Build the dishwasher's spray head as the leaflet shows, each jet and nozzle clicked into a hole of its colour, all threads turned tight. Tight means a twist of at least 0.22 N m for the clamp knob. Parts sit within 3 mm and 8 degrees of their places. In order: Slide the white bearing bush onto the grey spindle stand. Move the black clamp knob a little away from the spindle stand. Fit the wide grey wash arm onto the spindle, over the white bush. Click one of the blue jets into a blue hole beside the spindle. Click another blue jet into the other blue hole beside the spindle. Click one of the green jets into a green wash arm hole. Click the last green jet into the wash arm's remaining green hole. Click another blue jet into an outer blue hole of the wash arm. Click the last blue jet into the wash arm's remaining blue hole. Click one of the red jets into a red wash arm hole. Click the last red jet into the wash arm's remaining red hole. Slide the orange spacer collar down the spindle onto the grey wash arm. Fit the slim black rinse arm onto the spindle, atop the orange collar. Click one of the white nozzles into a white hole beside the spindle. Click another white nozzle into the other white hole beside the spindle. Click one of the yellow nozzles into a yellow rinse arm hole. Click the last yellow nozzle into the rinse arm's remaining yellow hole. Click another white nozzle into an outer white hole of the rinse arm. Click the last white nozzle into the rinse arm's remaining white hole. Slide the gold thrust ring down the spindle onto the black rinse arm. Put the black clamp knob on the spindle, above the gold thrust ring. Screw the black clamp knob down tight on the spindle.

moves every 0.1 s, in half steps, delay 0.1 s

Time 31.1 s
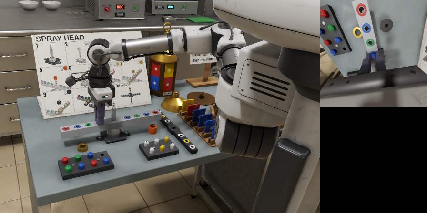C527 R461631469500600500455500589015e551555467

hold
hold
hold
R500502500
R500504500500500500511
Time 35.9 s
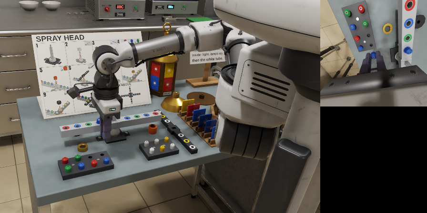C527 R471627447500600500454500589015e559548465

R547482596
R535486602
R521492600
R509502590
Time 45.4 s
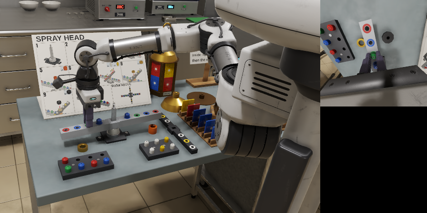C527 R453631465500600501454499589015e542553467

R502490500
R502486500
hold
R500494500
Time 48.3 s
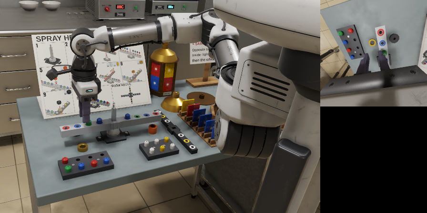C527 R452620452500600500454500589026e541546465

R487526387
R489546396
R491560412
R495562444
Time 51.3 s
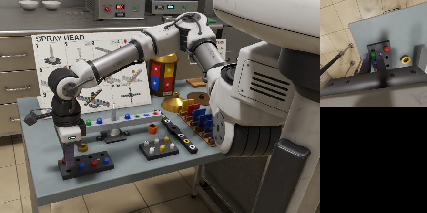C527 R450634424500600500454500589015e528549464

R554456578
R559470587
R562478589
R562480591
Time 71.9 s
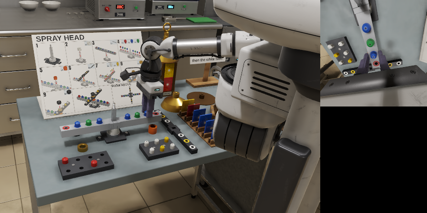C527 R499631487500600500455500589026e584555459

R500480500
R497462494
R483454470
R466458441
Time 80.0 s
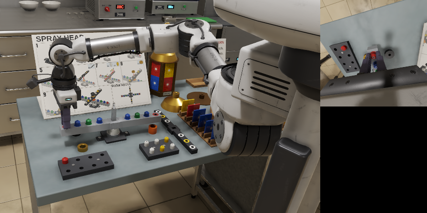C527 R438630457500600500454500589015e527555466

hold
R500500500
hold
R500496500
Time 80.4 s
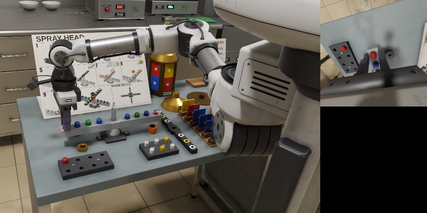C527 R438631457500600500454500589026e527556466

R500480500
R501462496
R507450468
R516454437
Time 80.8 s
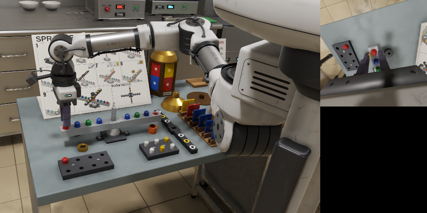C527 R438625456500600500454500589026e528554465

R522478411
R524512403
R521548409
R518568426500502498500
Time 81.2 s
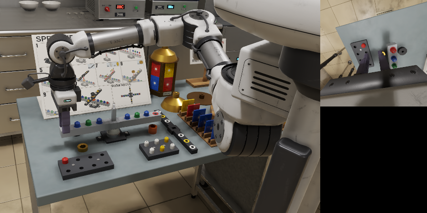C527 R442623438499600500454499589026e529549464

R511566456
R505552481
R501530496
hold
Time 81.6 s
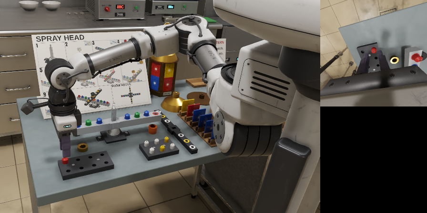C527 R444636430500600500455500589026e525554465

hold
hold
R498520502
R496540503
R496538501
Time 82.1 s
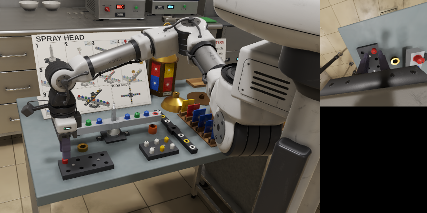C527 R444638430500600500455500589026e524556465

R498522500
hold
hold
hold
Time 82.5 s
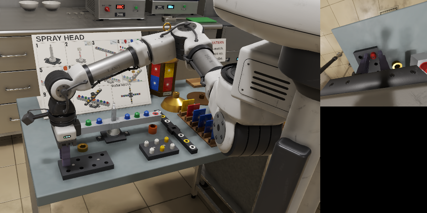C527 R443643431500600500455500589026e524557465

R500500500500500500474
hold
hold
hold
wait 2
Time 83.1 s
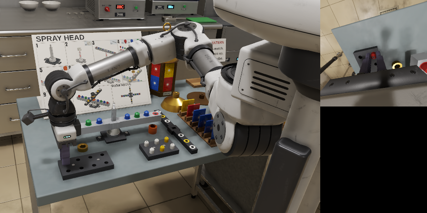C527 R443643431500600500455500589015e524557465

R500490500
R500470500
R512448510
R529432528
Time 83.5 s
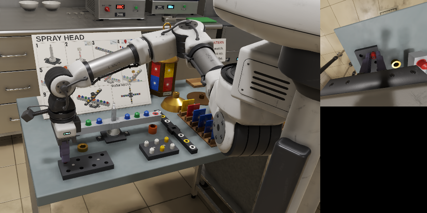C527 R443639431500600500455500589015e524556465

R551432548
R565444562
R575460571
R578472576
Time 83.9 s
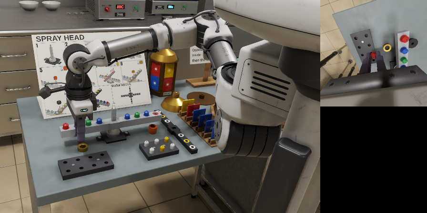C527 R456625443500600500455500589015e543548466

R578478578
R580480578
R580484578
R580486578
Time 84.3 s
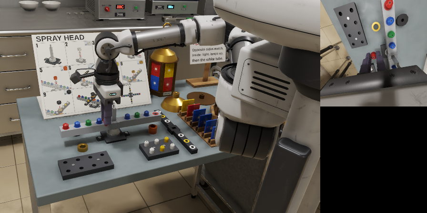C527 R473621459500600500455500589015e562546464

R580490578500500500500
R580494578
R580498580
R580500580
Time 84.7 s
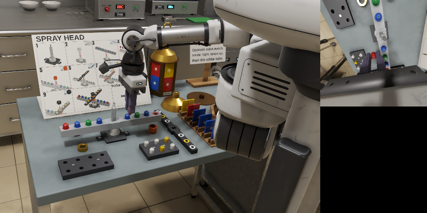C527 R489619475500600500455500589015e578547460

R578506578
R575516575
R561526559
R534534535
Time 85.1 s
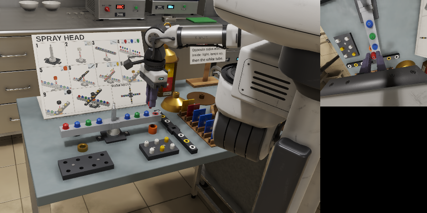C527 R504622490500600499455501589015e588551456

R513528514
R502516502
hold
hold
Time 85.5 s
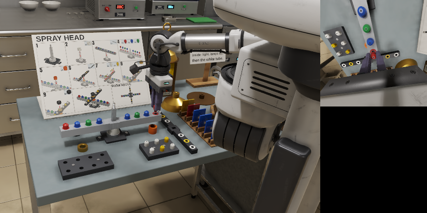C527 R506626492501600500455500589015e588552456

hold
R500506500
R502512500
R502516498
R502516498
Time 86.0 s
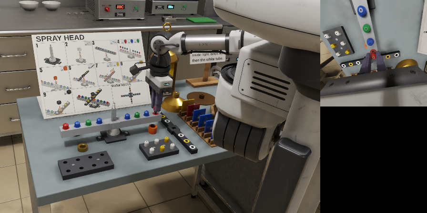C527 R506628492500600500455500589015e589553457

R502522500
R500528500
R500530500
R500526500
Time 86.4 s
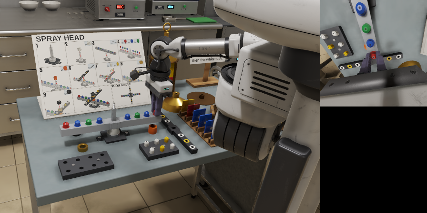C527 R506632491500600500455500589015e589555457

R500524500
R500518500
R500504500
R498488500
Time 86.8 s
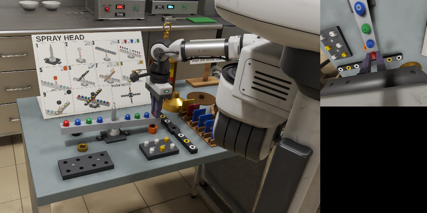C527 R506633492500600500455500589015e589556457

R498480500
R498478500
R500484500500500502500
R500494500
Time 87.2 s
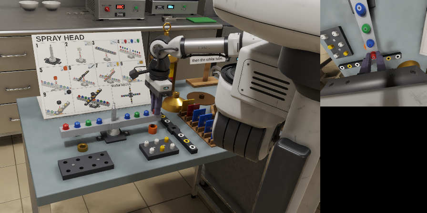C527 R506629492501600500455500589015e588554457

hold
hold
R500506500
R500512500500500500511
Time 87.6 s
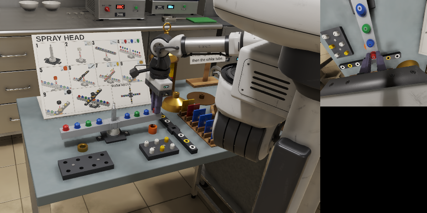C527 R506629492500600500455500589015e589554457

R500510500
hold
hold
hold
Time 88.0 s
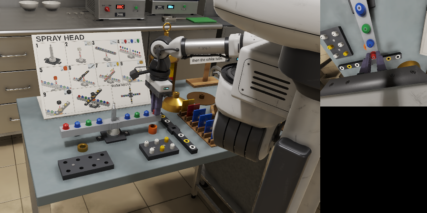C527 R506631492500600500455500589019e589555457

hold
R500498500
R500480500
R499464496499506504518
R503458481494532515500
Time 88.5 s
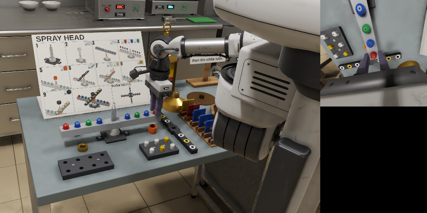C527 R506629492500600500455500589026e589554457

R504466465490558526500
R505484457492572534500
R503502457496574535500
R504512463500574536500
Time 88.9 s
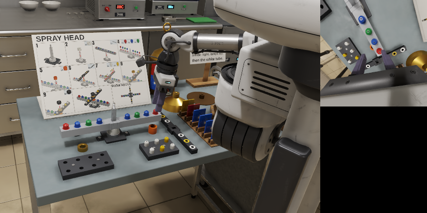C527 R507623485481598500494499600044e603554447

R505516469506574537500e574526435
R506520475512576535500e565524438
R506522477514576534500e554530444
R509526478517574532500e541550457
